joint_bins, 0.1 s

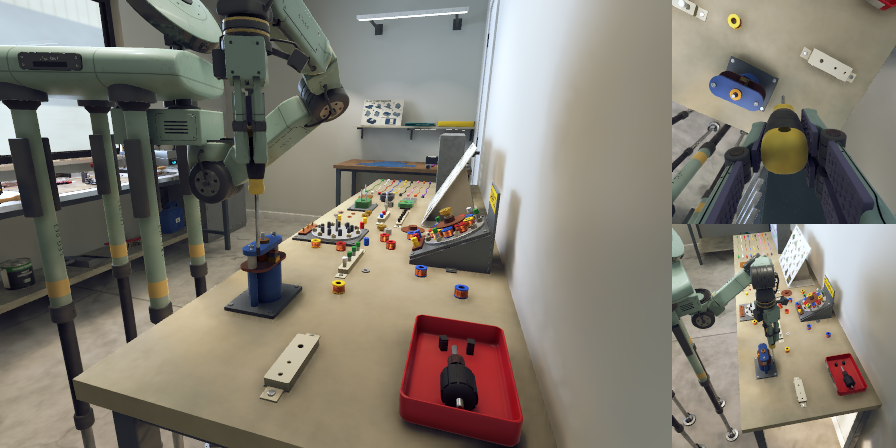R joints 12 123 67 88 56 110 -119, 401 -409 293, 1 -1 -100, 10 -100 1, 31. Torso joints 617. Base. Camera 509 -975 331, 3 96 -26, 100 -3 1

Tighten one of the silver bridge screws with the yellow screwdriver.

119 128 119 136 121 129 112 46 128 128 128 128
